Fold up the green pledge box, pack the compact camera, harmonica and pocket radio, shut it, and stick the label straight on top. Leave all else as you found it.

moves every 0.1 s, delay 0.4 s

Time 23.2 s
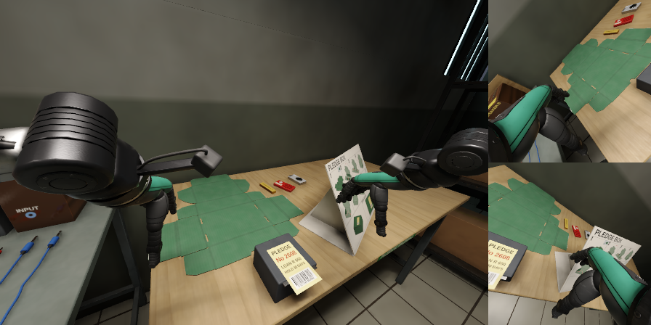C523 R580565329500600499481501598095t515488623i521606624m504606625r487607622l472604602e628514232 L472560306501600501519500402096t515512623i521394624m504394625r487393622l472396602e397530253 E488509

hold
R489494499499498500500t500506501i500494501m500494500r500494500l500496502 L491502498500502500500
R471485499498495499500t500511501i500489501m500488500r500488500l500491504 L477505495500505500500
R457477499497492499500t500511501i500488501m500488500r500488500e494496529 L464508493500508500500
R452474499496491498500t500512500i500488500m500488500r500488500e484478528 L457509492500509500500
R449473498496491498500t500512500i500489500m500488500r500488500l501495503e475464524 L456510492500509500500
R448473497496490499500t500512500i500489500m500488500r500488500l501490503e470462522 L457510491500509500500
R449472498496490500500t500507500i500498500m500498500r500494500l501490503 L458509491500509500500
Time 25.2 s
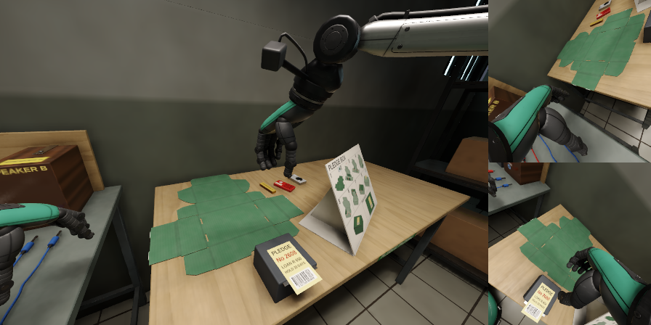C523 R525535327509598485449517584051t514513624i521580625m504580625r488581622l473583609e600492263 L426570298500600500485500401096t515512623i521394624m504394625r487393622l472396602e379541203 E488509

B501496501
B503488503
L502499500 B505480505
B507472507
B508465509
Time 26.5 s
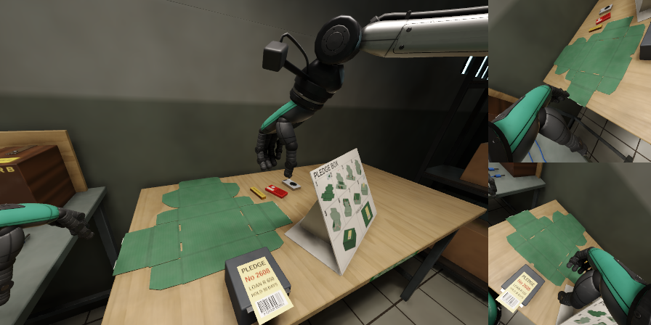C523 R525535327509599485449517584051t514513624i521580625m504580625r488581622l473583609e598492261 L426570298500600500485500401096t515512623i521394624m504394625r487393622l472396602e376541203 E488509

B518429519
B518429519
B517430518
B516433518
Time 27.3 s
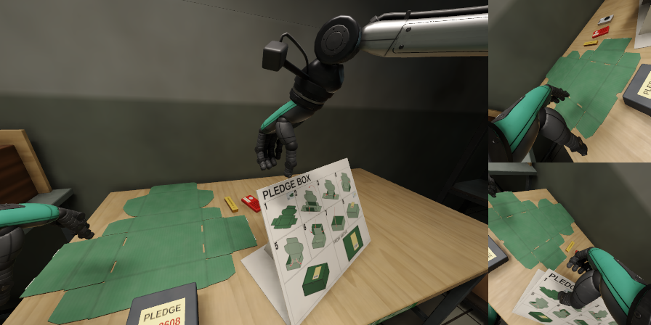C523 R525535327509599485449517584051t514513624i521580625m504580625r488581622l473583609e597492260 L426570298500600500485500401096t515512623i521394624m504394625r487393622l472396602e375541202 E488509

B510456511
B508463510
B507471508
B506479505
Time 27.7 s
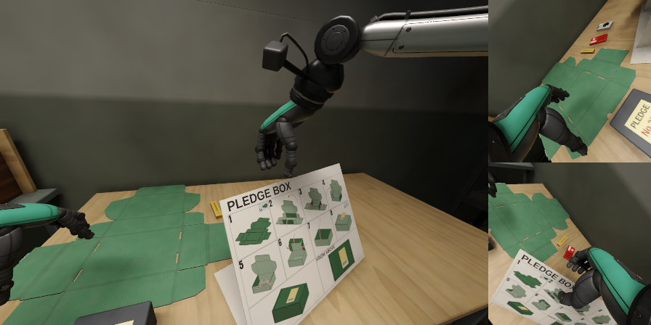C523 R525535327509599485449517584051t514513624i521580625m504580625r488581622l473583609e598492261 L426570298500600500485500401096t515512623i521394624m504394625r487393622l472396602e376541202 E488509

B504486503
hold
hold
hold
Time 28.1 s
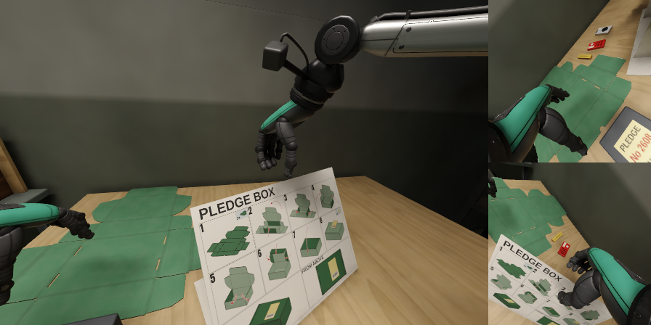C523 R525535327508599485449517584051t514513624i521580625m504580625r488581622l473583609e599492262 L426570298500600500485500401096t515512623i521394624m504394625r487393622l472396602e377541203 E488509

hold
hold
hold
hold
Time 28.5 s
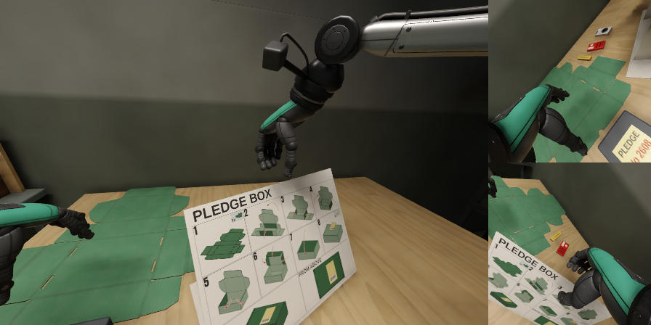C523 R525535327509599485449517584051t514513624i521580625m504580625r488581622l473583609e600492263 L426570298500600500485500401096t515512623i521394624m504394625r487393622l472396602e379541203 E488509

hold
R498514499t501503500i500497500m500498500r500497500l500497500
R497529500t501505500i500495500m500496500r500495500l500495500
R497534501t500501500i500500501m500501500l500495500
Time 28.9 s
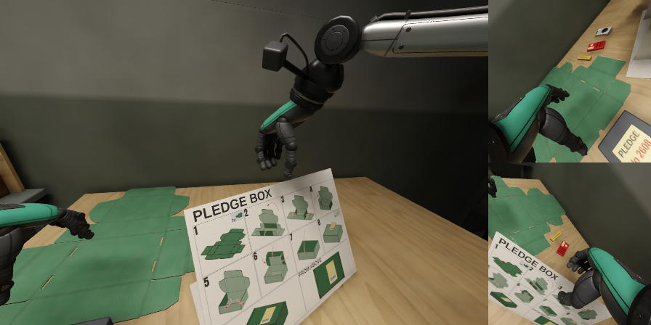C523 R525535327509599485449517584051t514513624i521580625m504580625r488581622l473583609e600492262 L426570298500600500485500401096t515512623i521394624m504394625r487393622l472396602e379541203 E488509

R498529500t501511499i500495500m500498500
R499523499t500501500i500498500
R499516499t500508499i500494499m500497500
R500508500t499497500i500501500
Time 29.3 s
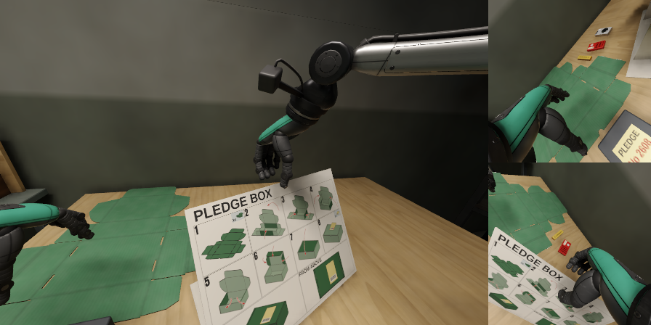C523 R524543327509598485449517584045t515516624i521576625m504577625r488577622l472579609e601493263 L426570298500600500485500401096t515512623i521394624m504394625r487393622l472396602e379541203 E488509

hold
hold
hold
hold
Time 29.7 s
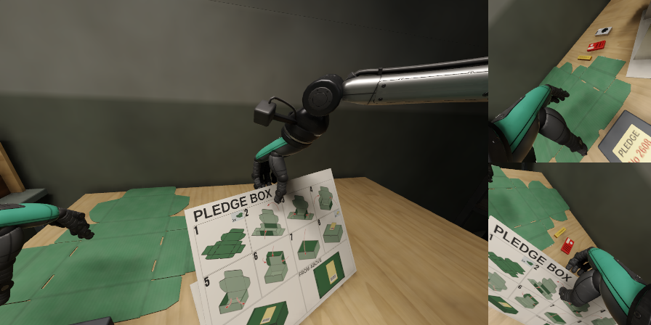C523 R524552327509599485449517584037t515522624i521573625m504576625r488576622l472578609e601495265 L426570298500600500485500401096t515512623i521394624m504394625r487393622l472396602e379541203 E488509

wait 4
Rt500504501i500495500m500496501r500495500l500495500
hold
Rt500505500i500495500m500495500r500495500l500495500
Rt500506500i500495500m500494500r500495500l500495500
Rt500506500i500495500m500494500r500495500l500495500
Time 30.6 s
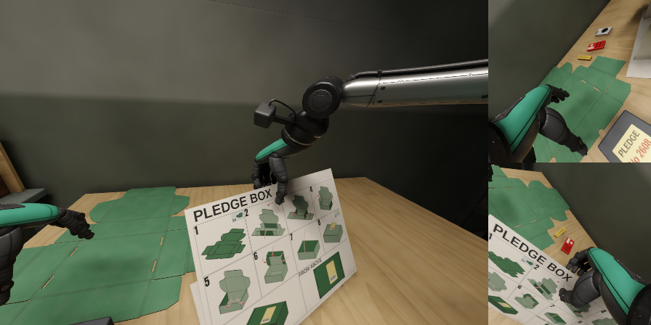C523 R524552327509599485449517584041t515519624i521575625m504575625r488576622l472577609e601495265 L426570298500600500485500401096t515512623i521394624m504394625r487393622l472396602e379541203 E488509

Ri500495500m500495500r500495500l500495500
Rt500505500i500494500m500494500r500495500l500495500
Rt500505500i500495500m500494500r500495500l500495500
Rt500505500i500494500m500494500r500495500l500495500
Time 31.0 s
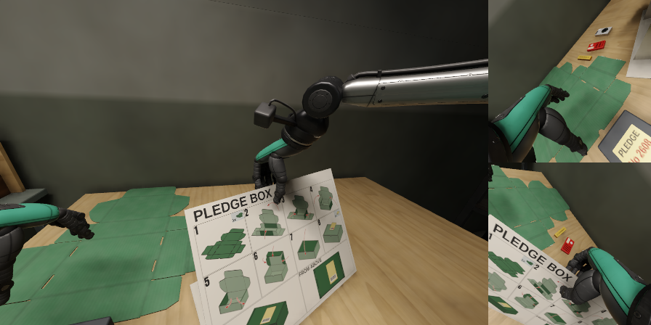C523 R524552327509599485449517584028t515525625i521568626m504569626r488569622l472570609e601495265 L426570298500600500485500401096t515512623i521394624m504394625r487393622l472396602e379541203 E488509

Rt500506500i500494500m500494500r500495500l500495500
Rt500506500i500494500m500494500r500495500l500495500
Rt500506500i500494500m500494500r500494500l500495500
Rt500501499i500494499m500494499r500494500l501494500
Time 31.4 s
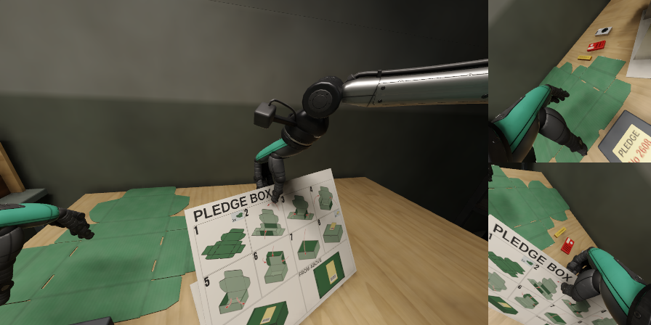C523 R524552327509599485449517584014t515531625i521561626m504561626r488562622l472564609e601495265 L426570298500600500485500401096t515512623i521394624m504394625r487393622l472396602e379541203 E488509

Rt500505498i500498499m500499499r500493500l501493500
Rt501511496i500497498m500500499
Rt502518494i499495497m500499498l500499499
Rt502519493i499494497m500498498r500497498l501497499
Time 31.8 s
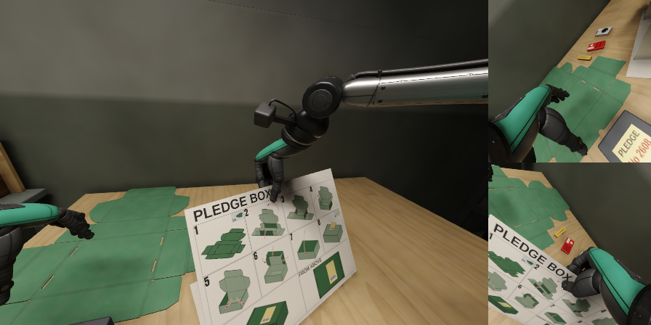C523 R524552327509599485449517584003t515536625i521554626m504554626r488556622l472558609e601495265 L426570298500600500485500401096t515512623i521394624m504394625r487393622l472396602e379541203 E488509

Rm500498499r501496498
Ri500493497l501497499
R501499500t502516494l501497499
R503499500
R504499500
R504499501
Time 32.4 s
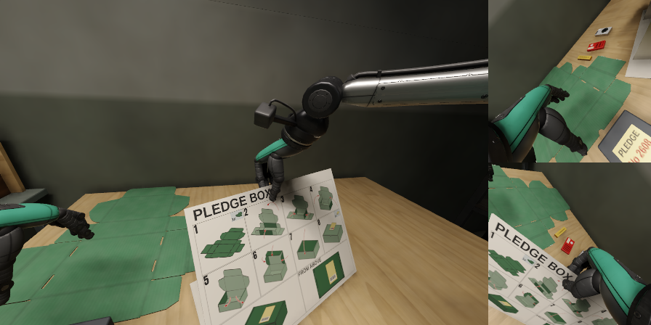C523 R524552327509598485448517584000t515538624i520552624m504553624r487552622l472554610e601495265 L426570298500600500485500401096t515512623i521394624m504394625r487393622l472396602e379541203 E488509

R504499501t501516494
R504499501
R504499500
R504499501
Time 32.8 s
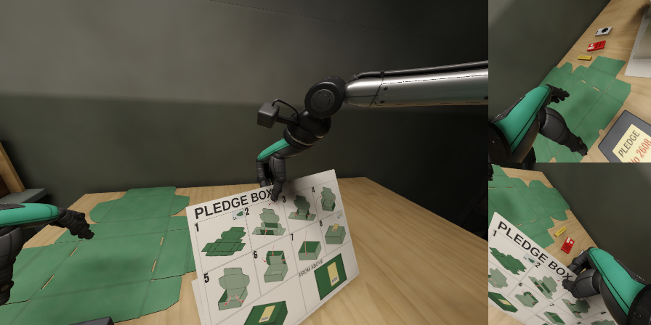C523 R525552327509598485448517584000t515538624i521552624m504552624r488551622l472554610e602496265 L426570298500600500485500401096t515512623i521394624m504394625r487393622l472396602e379541203 E488509

R504499501
R504500501
R504500500
R504499500
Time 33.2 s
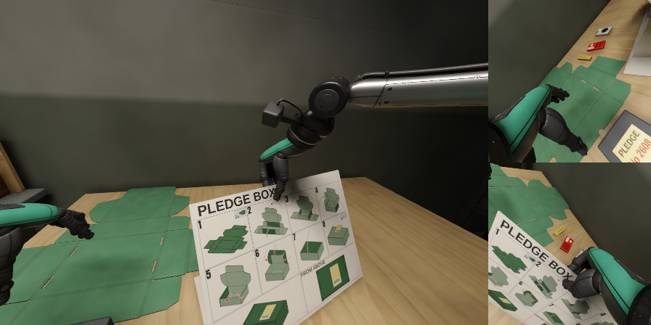C523 R527552327509598485449517584000t515538624i521553624m504552624r488551622l472553609e603496264 L426570298500600500485500401096t515512623i521394624m504394625r487393622l472396602e379541203 E488509

R503499500
hold
hold
hold
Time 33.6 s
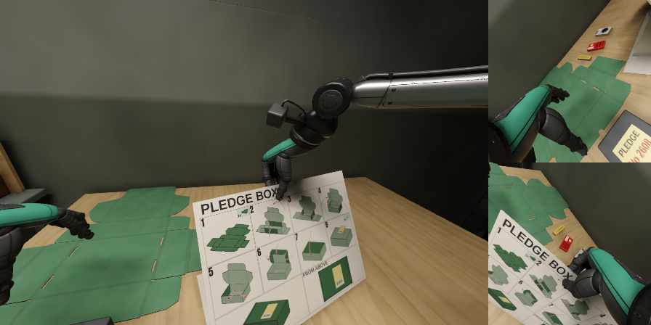C523 R528552328509598485449517584000t515539624i521553625m504552624r488551622l472553609e604497264 L426570298500600500485500401096t515512623i521394624m504394625r487393622l472396602e379541203 E488509

R515499503
R530499506
R542500509t500515495i499490497m500497499l502499500
R547499510
R549499510t499514495i499489496r500498499l500499500
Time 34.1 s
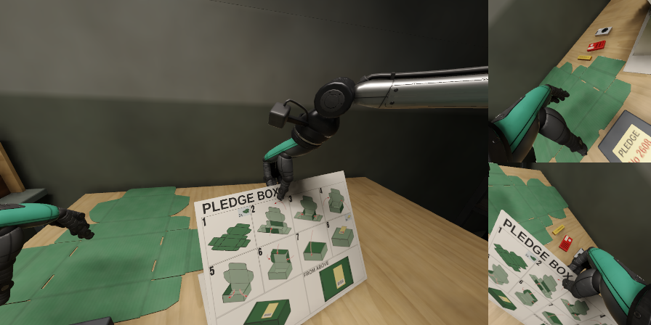C523 R529552328509598485449517584000t516539624i521553625m504552624r488551622l472553609e605497264 L426570298500600500485500401096t515512623i521394624m504394625r487393622l472396602e379541203 E488509

R549499510501501499500
R549499510
R549499510500500499500
R549500510
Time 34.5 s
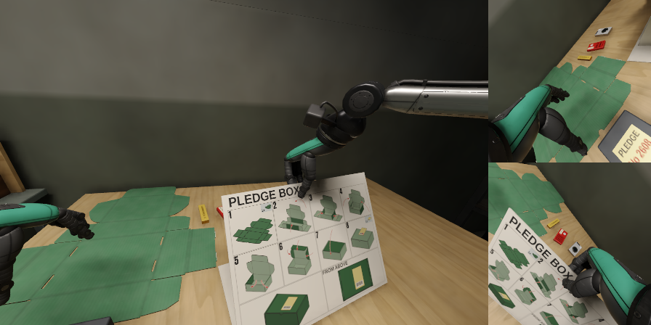C523 R544552331508599485449517584000t516539624i521554626m504552624r488550622l473552609e614504260 L426570298500600500485500401096t515512623i521394624m504394625r487393622l472396602e379541203 E488509

R549499511
R549499510
R548499510
R548499510501500499500
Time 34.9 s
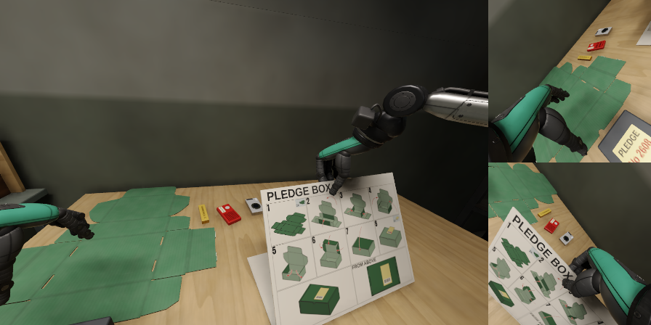C523 R565552335508599485449517585000t516539624i521554625m504552624r488549621l473551609e622514255 L426570298500600500485500401096t515512623i521394624m504394625r487393622l472396602e379541203 E488509

R549499510
R549499510t497514495i499488495
R549499510
R548499510
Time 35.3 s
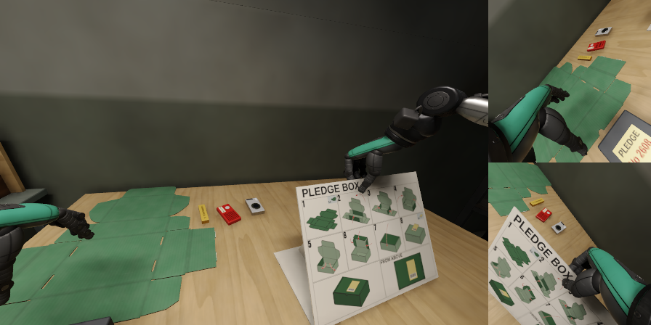C523 R585552339508598485449517584000t516539624i521554626m504552624r488549621l473551609e626521253 L426570298500600500485500401096t515512623i521394624m504394625r487393622l472396602e379541203 E488509

R548500510r500500501
R548499510
R547499510
R544499510r500499499
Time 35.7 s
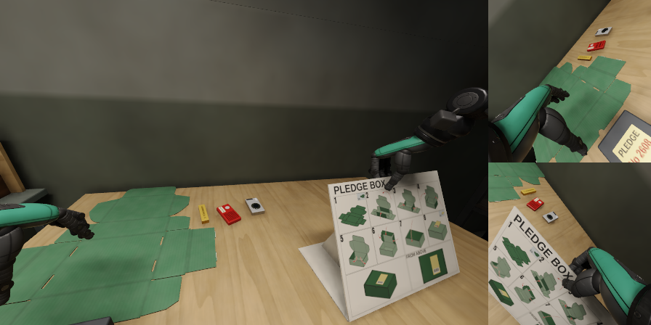C523 R606552343508599485449517584000t516539624i521554625m504552624r488549621l473551609e627524252 L426570298500600500485500401096t515512623i521394624m504394625r487393622l472396602e379541203 E488509

R540500509
R533500507
R525500505501500498500
R514499503
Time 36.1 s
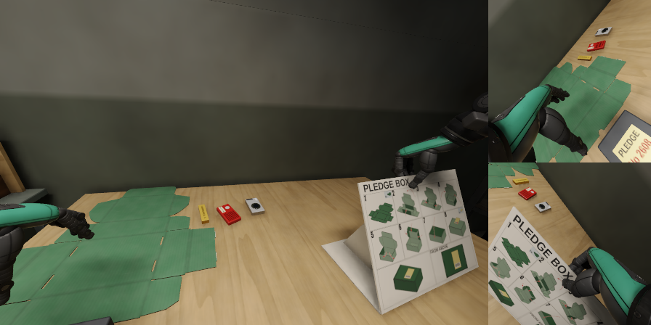C523 R626552347508598485449517584000t516539624i521554625m504552624r488549622l473551609e624521257 L426570298500600500485500401096t515512623i521394624m504394625r487393622l472396602e379541203 E488509

hold
hold
R500499500
hold
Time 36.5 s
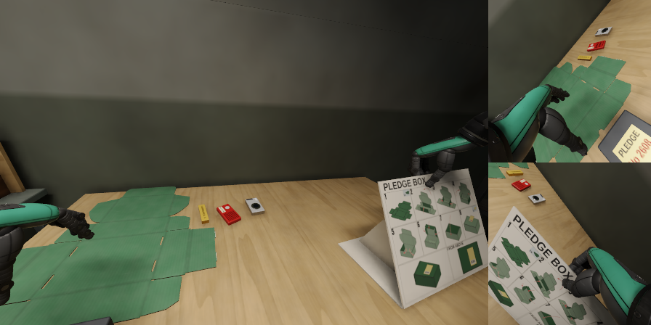C523 R640552350508598485449517584000t516539624i521554625m504552624r488549622l473551609e618518265 L426570298500600500485500401096t515512623i521394624m504394625r487393622l472396602e379541203 E488509

Rt497511496i499491496 L502500501500501500500t500498501i500502501m500502500r500503500l500502501
Rt499504499i500497499m500499500 L510502509500507500500t500494502i500503501
Rt500499500i500501500m500501500r500501500 L518504518501513500500t500499500i500502500m500502500r500502500
Rt500499500i500501500m500501500r500502500l500502500 L523506523501517501500
R500497500t500498500i500502500m500502500r500502500l500503500 L524506523501517501500t500501500i500499500
